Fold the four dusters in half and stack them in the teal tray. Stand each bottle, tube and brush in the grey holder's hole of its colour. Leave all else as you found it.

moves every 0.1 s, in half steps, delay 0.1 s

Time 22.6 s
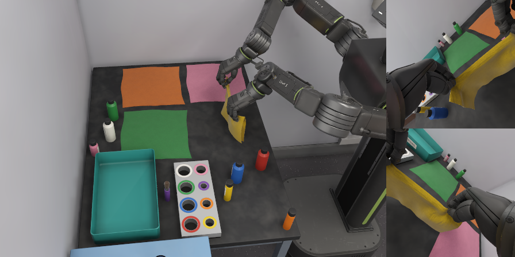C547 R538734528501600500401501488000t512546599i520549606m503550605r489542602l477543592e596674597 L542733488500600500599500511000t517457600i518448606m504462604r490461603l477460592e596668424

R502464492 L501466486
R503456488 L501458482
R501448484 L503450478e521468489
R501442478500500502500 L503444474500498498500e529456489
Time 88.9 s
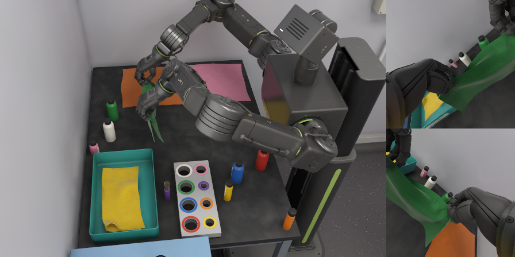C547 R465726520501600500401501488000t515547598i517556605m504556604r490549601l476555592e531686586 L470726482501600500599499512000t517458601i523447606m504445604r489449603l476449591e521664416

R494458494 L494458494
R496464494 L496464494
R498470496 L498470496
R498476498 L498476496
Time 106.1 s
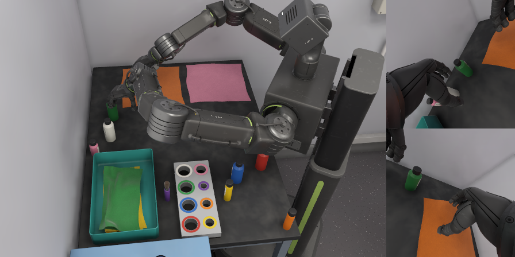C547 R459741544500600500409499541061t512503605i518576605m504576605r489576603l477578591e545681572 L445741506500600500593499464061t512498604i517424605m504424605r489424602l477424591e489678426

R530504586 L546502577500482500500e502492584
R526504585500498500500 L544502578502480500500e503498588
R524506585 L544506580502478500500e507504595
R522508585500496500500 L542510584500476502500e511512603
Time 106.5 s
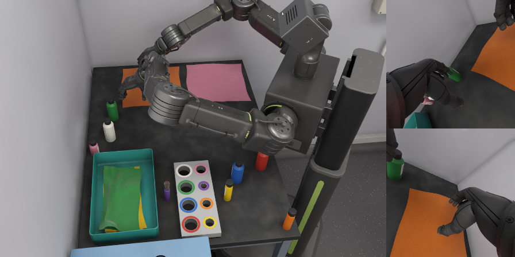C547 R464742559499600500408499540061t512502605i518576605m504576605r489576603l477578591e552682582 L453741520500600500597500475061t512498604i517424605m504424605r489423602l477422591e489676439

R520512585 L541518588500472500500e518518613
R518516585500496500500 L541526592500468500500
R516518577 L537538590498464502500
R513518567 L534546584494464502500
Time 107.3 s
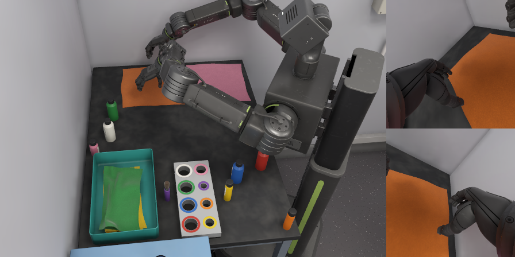C547 R469748585500600496407501536061t512502605i518576605m504576605r489576603l477578591e564688593 L464754547500600503600500506061t512498604i517424605m504424605r489423602l477422591e496687472

R504510506 L504564504496490502500e509576524
R502508502e496506498 L502556500498494502500e507566514
R502506500e494504496 L502542498e508552508
L502526498
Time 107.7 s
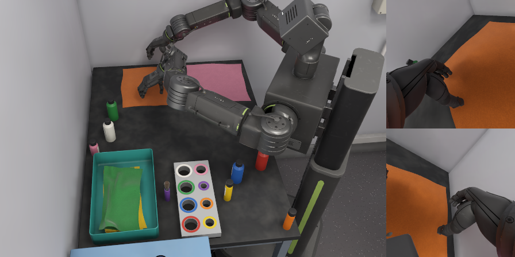C547 R469750587500600499407500537061t512502605i518576605m504576605r489576603l477578591e564689594 L465765549500600500599500511061t512498604i517424605m504424605r489423602l477422591e498700478

L502514496
hold
hold
L500498498
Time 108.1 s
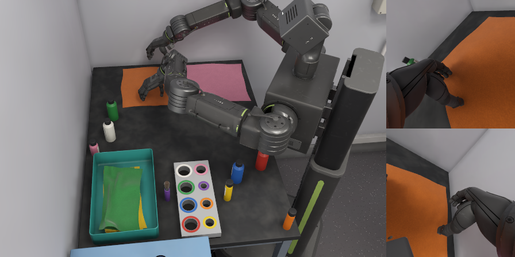C547 R469751587500600500407500537061t512502605i518576605m504576605r489576603l477578591e564688593 L465768549500600500599500512061t512498604i517424605m504424605r489423602l477422591e499704478

hold
hold
hold
hold
R502498496 L500498496
R500498494 L500498494
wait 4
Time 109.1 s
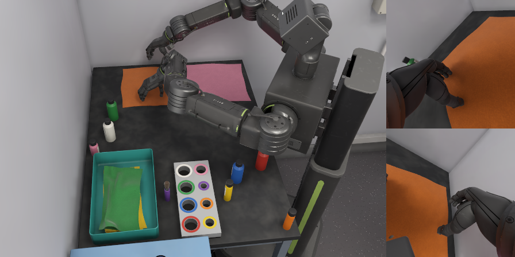C547 R469751586500600500407500537061t512502605i518576605m504576605r489576603l477578591e563688593 L465768549500600500599500512061t512498604i517424605m504424605r489423602l477422591e498704478

L502500498
L502502498
L502504496
L500504496
L500504496
L500504498
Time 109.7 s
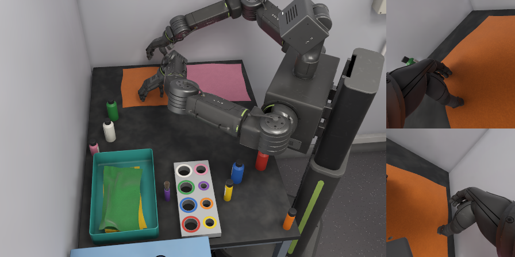C547 R469751586500600500407500537061t512502605i518576605m504576605r489576603l477578591e563688593 L465768549500600500599500512061t512498604i517424605m504424605r489423602l477422591e498705478

L502504498
L502504498
L500504496
L500504496
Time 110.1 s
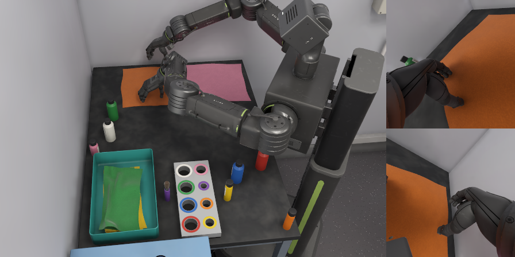C547 R469751586500600500407500537061t512502605i518576605m504576605r489576603l477578591e563688593 L465769549500600500599500512061t512498604i517424605m504424605r489423602l477422591e499705478

R502500498
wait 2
L500504498
Lm499500501
hold
Lt500499500
hold
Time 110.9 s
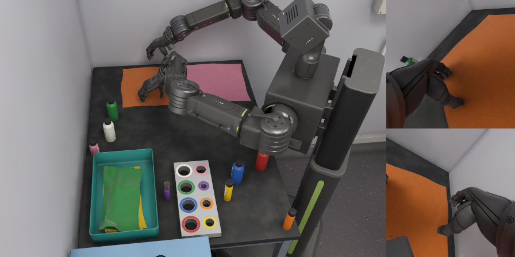C547 R469751586500600500407500537061t512502605i518576605m504576605r489576603l477578591e563689593 L465769549499600500599501511062t512498604i517424605m503424605r489423602l477422591e499706478

hold
Lt501494500i500505500m500505500r500505500l500508501
hold
Lt500494500i500505500r500505500l500506500
Lt500493500i500505500m500505500r500505500l500505500
L502502496i500505500r500505500l500505500
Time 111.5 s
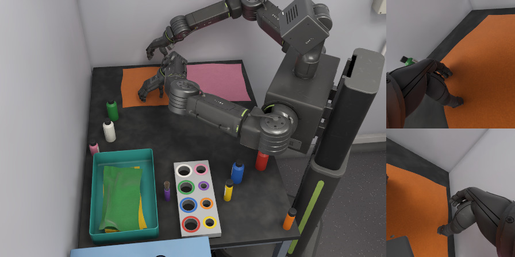C547 R469751586500600500407500537061t512502605i518576605m504576605r489576603l477578591e563689593 L465769549499600500599501511057t512496604i517428605m503425605r489428602l477430592e499706478

Lt500494500i500505500m500502500r500505500l500506500
L502504496t500494500i500505500m501500500r500505500l500505500
Lt500494500i500505500r500505500l500505500
Lt500494500r500505500l500505500
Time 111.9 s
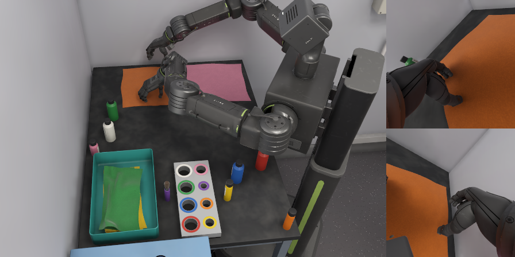C547 R469751586500600500407500537061t512502605i518576605m504576605r489576603l477578591e563688593 L465769549500600500599500512052t512493604i517430605m503425605r489435602l477437592e499706478

Lr500506500l500505500
Lt500494500i500505500r500506500l500505500
Lr500506500l500505500
Lt500494500r500506500l500505500
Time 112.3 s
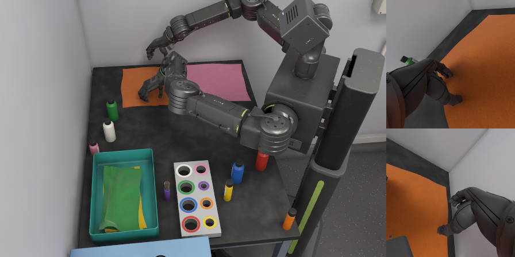C547 R469751586500600500407500537061t512502605i518576605m504576605r489576603l477578591e563688593 L465769549500600500599500512051t512491604i518431605m504425605r489442602l477443592e499706478

Lt500494500i500501500r500506500l500505500
Lr500506500l500505500
L500502496t500498500i500501500r500503500l500502501
Lt501484498i500508499m500504500r500484500l500482500
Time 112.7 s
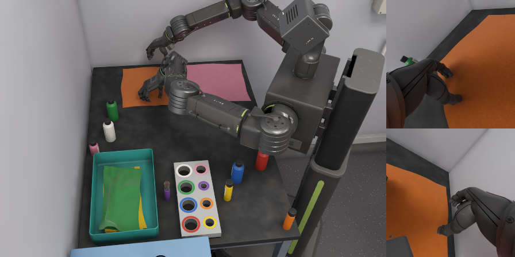C547 R469751586500600500407500537061t512502605i518576605m504576605r489576603l477578591e563689593 L465769549500600500599500512050t512491604i518430605m504425605r489449603l477450592e499706478

L500504496t502470493i500516498m500509500
Lt504460486i500522495m500513498r500488499l501487499
Lt503469487i499519495m500515498r500501499l501501499
Lt502483492i499513496m500515498r500507500l500507500
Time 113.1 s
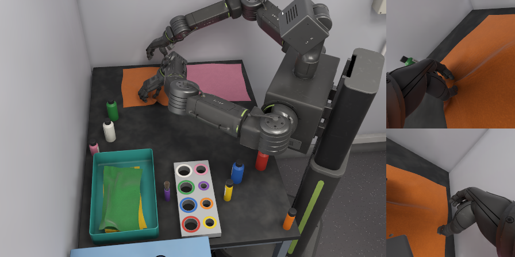C547 R469751586500600500407500537061t512502605i518576605m504576605r489576603l477578591e563688593 L465769549500600500599500512013t514464599i518446603m504429605r489435602l477433592e499706478

Li499513497m500512499r500508500l500508500
Lt502488494i500514496m500510498r500507500l500506500
L502504496t502486493i500515495m500510498r500505500l500505500
Lt502485492i500516494r500504500l500504500
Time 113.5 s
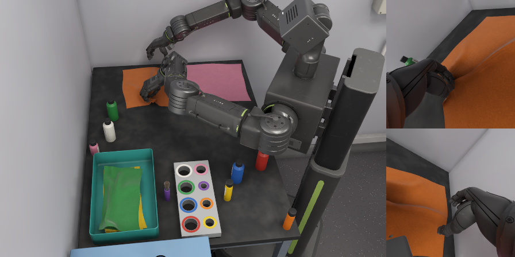C547 R469751586500600500407500537061t512502605i518576605m504576605r489576603l477578591e563688593 L465769549499600500599501511001t514458597i517448604m504440604r489443602l477441592e499706478

Lt502484491m500508498
Li499517494r500503500l500502500
L500504498t502484491i499518494m500507499l500502500
Li500518493m501507498
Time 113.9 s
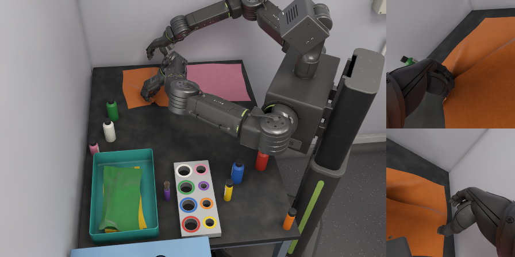C547 R469751586500600500407500537061t512502605i518576605m504576605r489576603l477578591e563688593 L465769549499600500599501511000t514457598i517447604m503444603r489447602l477445592e499706478

Lt503482490i500519493m501508498r501502500l500502500
Lt503482489i500520492r501503500l500502500
Lt502482489l500502500
Lt502481488i498521491m500507498r500503499l500502500
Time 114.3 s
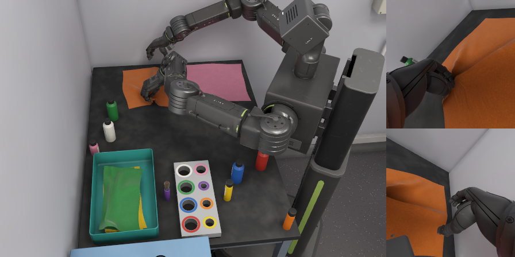C547 R469751586500600500407500537061t512502605i518576605m504576605r489576603l477578591e563688593 L465769549500600500599501512000t515457599i519447605m503446603r490449603l477448592e499706478

Li492516493m500507498l500502500
Li493512495m501508498r500503500l500502500
Li496514493r500503500
Lt508484490i500515493m501510497
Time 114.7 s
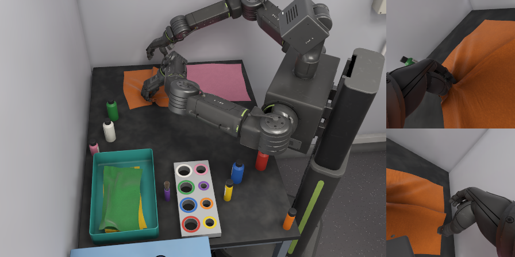C547 R469751586500600500407500537061t512502605i518576605m504576605r489576603l477578591e563688593 L465769549500600500599501511000t508453597i517454604m503445604r489449603l477450592e499706478

Lr500504499l500501500
Li497510495m500511496
Li500512494
Rt500501500i500499500l500499501
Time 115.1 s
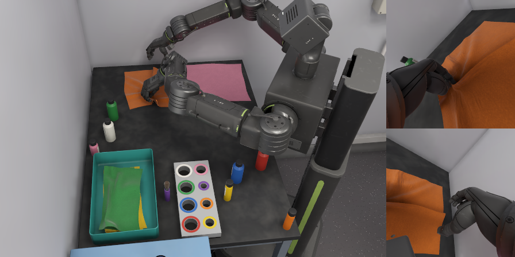C547 R469751586500600500407500537061t512502605i518576605m504576605r489576603l477578591e563688593 L465769549499600500599501511000t507452597i516458603m502445605r489449604l477452592e499706478

Rt500506500i500494500m500494500r500495500l500492501 L502504494t509484490i501512494
Rt500511500m500489500r500490500l500491501 L503504490
R500500496t500505500i500494500m500495500r500494500l500495500 L503502486
R498500494500498500500t500504500i500495500m500495500r500495500l500497500 L505500480r501509496l500501500
R498502492500496500500t500503500i500497500m500498500 L505498476502498498500
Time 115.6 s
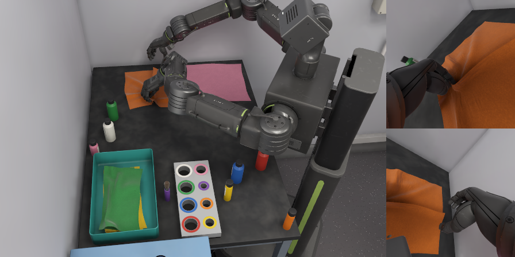C547 R469751586500600500407500537046t513510605i518570605m504568606r489569603l477570592e563688593 L465769548499600500599501512000t508452597i516459603m502445605r489449604l477452592e498705477

R497504488500492500500t501516498i500492500m500495499 L506498470e485486479
R497506484500490500500t500501500i500499500m500499500 L506498468e485478475
R495506476502486500500t501511498i500493499m500496499e496504496 L506496462i500512494m502512496r502507497e485470475
R496508470502482500500t500494500i500502500m500501500e492504494 L506496460e487468477
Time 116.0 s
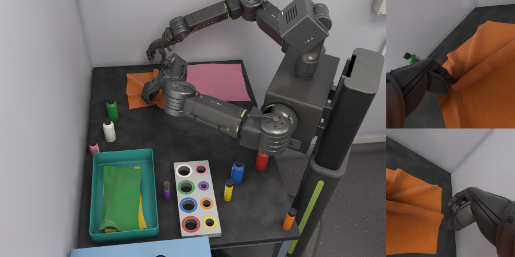C547 R469752585500600500406500533032t513519604i518564605m504564605r490566603l477568592e563689593 L466769544500600501599500512000t508452597i516459602m502445605r488450603l476453592e496703473

R494510464500480500500e486510491 L504498458t509483489e487464479
R492512460500478500500t499493501 L506498460m500512495l500501500e493462484
R492512458500478500500 L504498460t508482489e495460486
R494514456500476500500 L506498462e495468484
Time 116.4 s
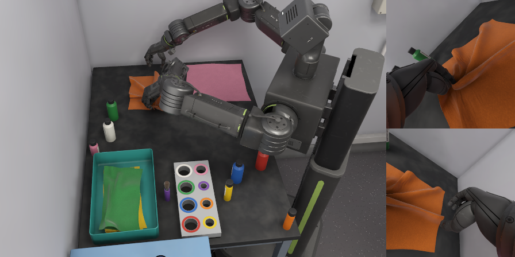C547 R467754579500600500403500522038t513514604i518565605m504565605r490566603l477568592e561690592 L466769537500600501599500512000t508452597i517460603m503445606r490450603l476453592e493696469

R494514456500478500500 L504498462
R494514458500478500500 L506498462i499512493
R492512460500480500500 L506498462t509482488i499513493m501513495
R494514462500482500500 L506498462
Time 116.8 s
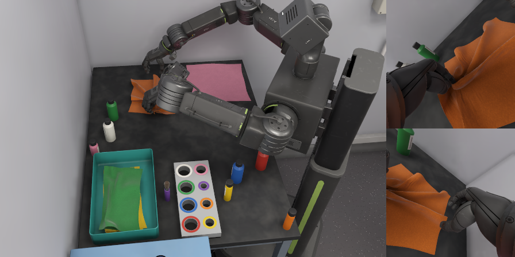C547 R466756572500600500400500509039t512513605i518565605m504565605r490566603l477568592e559692590 L467769531500600501599500512000t508452598i517459603m502445606r490450603l476454592e492691465

R494514462500482500500 L506500462
R496514462500482500500 L504500464l500501500
R496512464500484500500 L504500468
R496512468500486500500 L503498472e497488486
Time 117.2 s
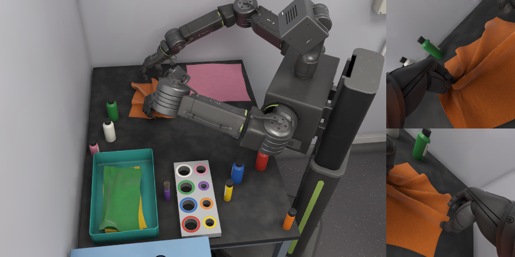C547 R464759565500600500400500497039t512513605i518565605m504565605r490566603l477568592e557694589 L468769525500600501599500512000t508452598i518459603m502446606r490450603l476454592e490690459

R497510472500488500500 L505498476e499486490
R499506480 L503498482e502482498
R501504486500494502500 L503498488e504486504
L502498492e504490506
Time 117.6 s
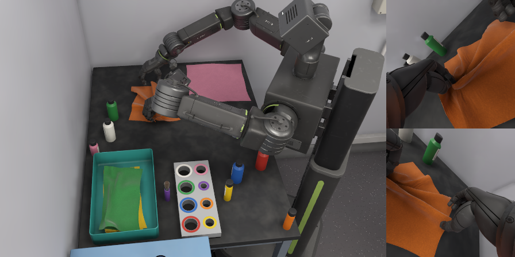C547 R464761561501600501401501490039t512513605i518565605m504565605r490566603l477568592e555695587 L468769521500600501599500512000t508452598i518459603m502446606r490450603l476455592e490687457

Lm502513494
hold
hold
L500500498
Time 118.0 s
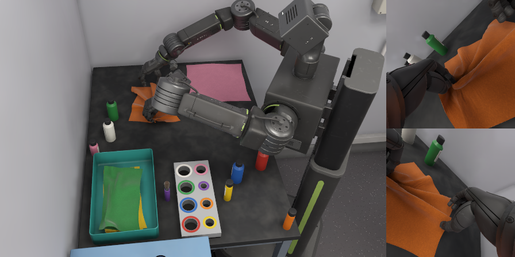C547 R464761560500600500401500488039t512513605i518565605m504565605r490566603l477568592e555696587 L469768520500600500599500512000t509452598i518459603m503446606r490450603l476455592e490685457

hold
hold
R502500500
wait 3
R502498498 Lt508483488r500507497
Lt506494496i499504497m500507496r500501498l500495501
Lt504516505i500489502m500498499r500493499l500487501
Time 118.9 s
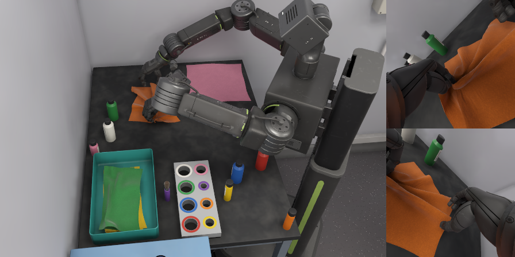C547 R464762560500600500401500488039t512513605i518565605m504565605r490566603l477568592e555696587 L468769520500600500599500512000t509452598i518459603m503446606r489450603l476455592e490686457

Lt502529506i501484502m500493499r501488499l500484500
Lt505534507i500478503m501492499l500490499
Lt507533505i500478502r500493500l501493499
Lt503511501i500488500m500498500
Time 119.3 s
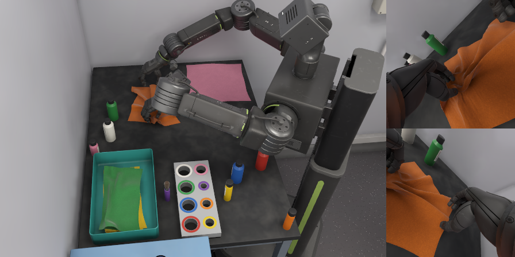C547 R464761560500600500401500488039t512513605i518565605m504565605r490566603l477568592e555696587 L468769520500600500599500512027t512480604i518443605m503438605r490439602l476439592e490686457

Lt500501500r500499500
Lt499496500i500498500l500499500
Lt499495500r500502500l500501500
Lt500490499i500504500m500502500r500504500l500503500
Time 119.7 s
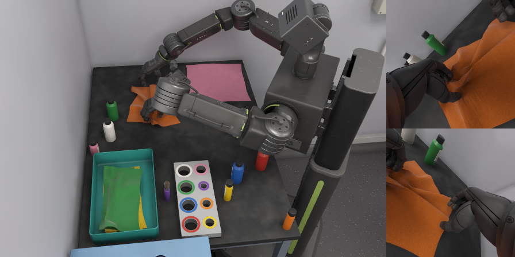C547 R464762560500600500401500488039t512513605i518565605m504565605r490566603l477568592e555696587 L468769520500600500599500512037t513485605i518434605m503437605r490437602l477436592e490686457

Lt501485497i500508499m500503499
Lt501484496i500509499m500505499r500503500l500502500
Lt499507501i500500501m500499500r500497500l500497500
Li500497501
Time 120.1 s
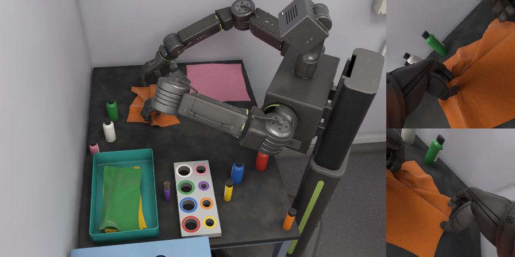C547 R464761560500600500401500488039t512513605i518565605m504565605r490566603l477568592e555696587 L468769520500600500599500512016t514470602i518442604m503441604r490441602l477439592e490686457

hold
hold
R502496498t500503500i500497500m500497500r500496500l500497500 L502492498
R502494498t501509499i500496500m500498500 L502484498
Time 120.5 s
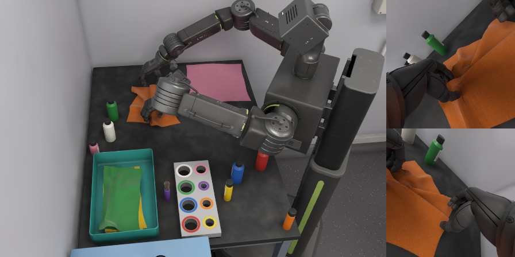C547 R464761560500600500401500488039t512513605i518565605m504565605r490566603l477567592e555696587 L468769520500600500599500512032t512483605i518438605m503438605r490437602l477436592e490686457

R504490500t500502500i500498500r500498500l500499500 L502468500498500500500
R506488500t500507499i500496500m500498500l500499500 L502458500498502500500
R508488500498500498500t500498500i499500500m500499500 L504458500
R510490501i500501500 L506466500
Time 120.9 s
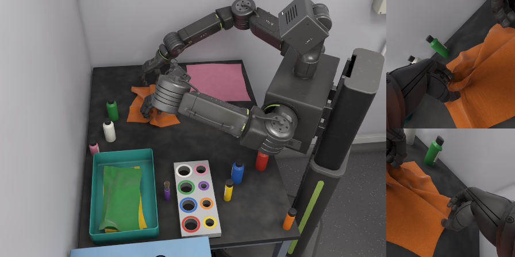C547 R464760560500600500401500488029t513520604i518561605m504562605r490563603l477565592e555695588 L469763520500600500599500512032t512483605i518438605m503438605r490437602l477436592e490683456

R514494503 L510480503
R520496505 L516490507
R530498508 L529496512
R540500508 L539498516e511492527
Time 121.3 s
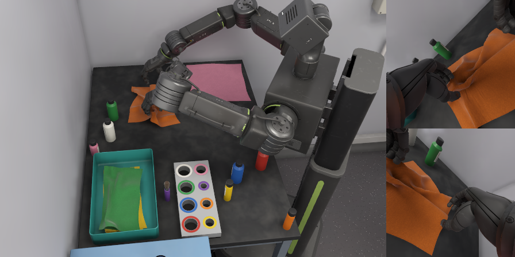C547 R466759561501600499401501488032t513517604i518563605m504562605r490563603l477565592e557694589 L470760521500600500599500512033t512483605i518438605m503438605r490437602l477436592e491681456

R546502510 L549498517e516484535
R548502511 L549498517e522476541
R540500508500500500500 L543498514e518482533
R528500503 L530498510
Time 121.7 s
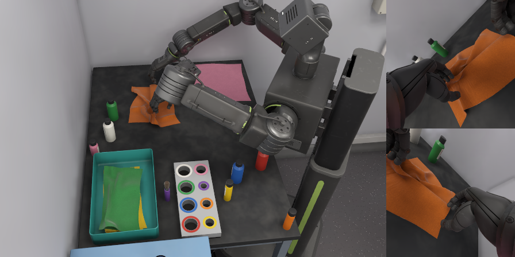C547 R474760563500600500401500488033t513517604i518563605m504562605r490563603l477565592e563693593 L478760524500600500599500512033t512483605i518438605m503438605r490437602l477436592e493678461

R514500501 L516500505
hold
hold
R502498498
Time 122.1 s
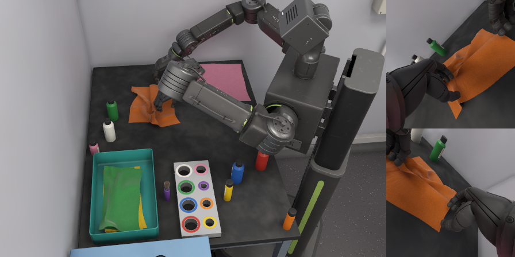C547 R476760564500600499401500488033t513517604i518563605m504562605r490563603l477565592e565693595 L481760525500600500599500512033t512483605i518438605m503438605r490437602l477436592e495677464

hold
L502498496
R502498494 L505498490
R500500492 L509498480
R499502486 L514500467
R499504484 L518504459
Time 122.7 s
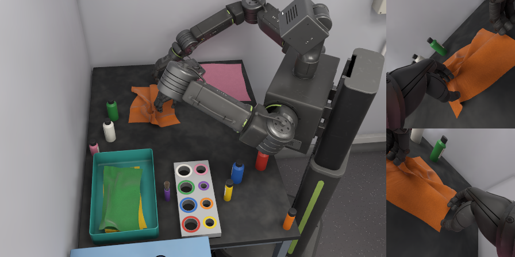C547 R476760563500600500401500488033t513517604i518563605m504562605r490563603l477565592e565693595 L482760524500600500599500511033t512483605i518438605m503438605r490437602l477436592e494677463

R499506484502500502500 L518508461
R501510486 L516512469
R501522490 L511522479
R500532494500500500500 L509532484500498500500
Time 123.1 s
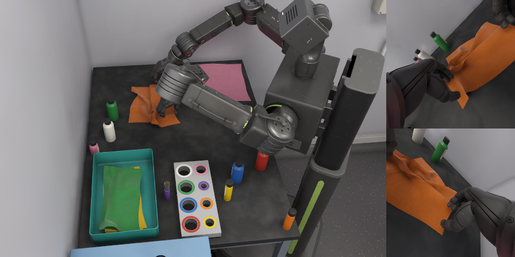C547 R476761561500600500401500488033t513517604i518563605m504562605r490563603l477565592e564694594 L484761518500600500599500511033t512483605i518438605m503438605r490437602l477436592e493676459

R500534496 L504532492
R500528496 L504528496e499514512
hold
R502506498 L502506498
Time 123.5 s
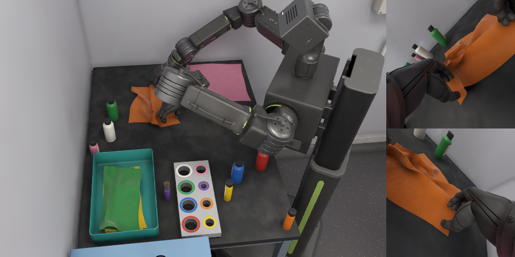C547 R476767560500600500401500488033t513517604i518563605m504562605r490563603l477565592e563697594 L485767516500600500599500512033t512483605i518438605m503438605r490437602l477436592e493679459

R502500498
hold
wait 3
R502502498 L502500498
R502504498 L502502498
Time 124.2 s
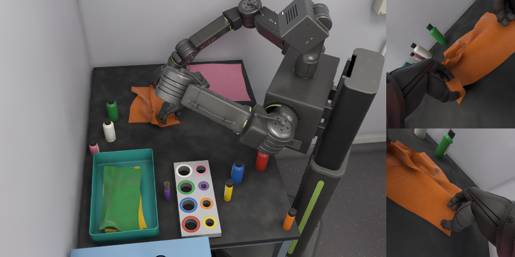C547 R476768560500600500401500488033t513517604i518563605m504562605r490563603l477565592e563697594 L485768516500600500599500512033t512483605i518438605m503438605r490437602l477436592e493679460

R502506498 L502504498
R500506498 L500504498
R500508498 L500504498
R502508498
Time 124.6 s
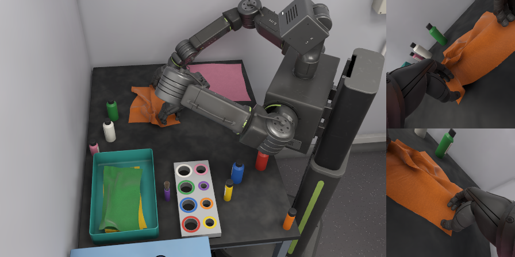C547 R476769560500600500401500488033t513517604i518563605m504562605r490563603l477565592e562698593 L485768516500600500599500512033t512483605i518438605m503438605r490437602l477436592e493679460

R502506500
R502508500 L502502498
hold
Rm499501501 L502504500
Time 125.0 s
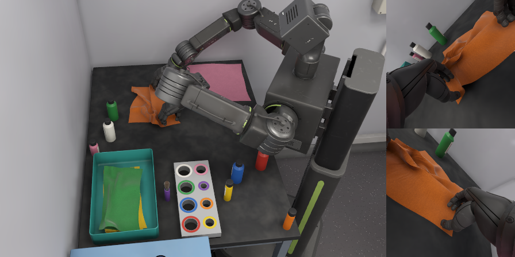C547 R476769560499600500401499488033t513517604i518563605m504562605r490563603l477565592e562698593 L485769516500600500599500512033t512483605i518438605m503438605r490437602l477436592e493680460

R502506498 L500506500
L500506500
hold
Rt500499501i500500501
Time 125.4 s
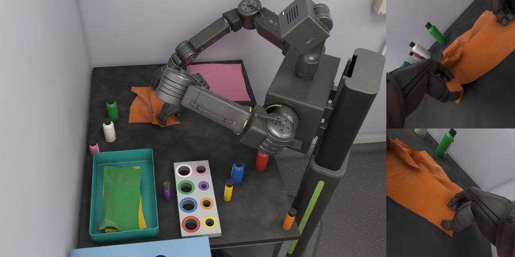C547 R475769560499600500401499488033t512517604i517562606m503562605r490563603l477565592e562698593 L485769516500600500599500512033t512483605i518438605m503438605r490437602l477436592e492680461

Lt501501500
hold
R504508500m500502501 Lt502501500
Li500499500m500499501
Ri500500499
R502508500m500502501
Rt500498500
Lt502500500
Rt500505500i500496501m500496501r500494500l500496500 Lt501495500i500504500m500505500r500505500l500505500
Ri500496500m500495500
Rt500506500i500495500m500495500r500494499l500496500 Li500505500r500505500l500505500
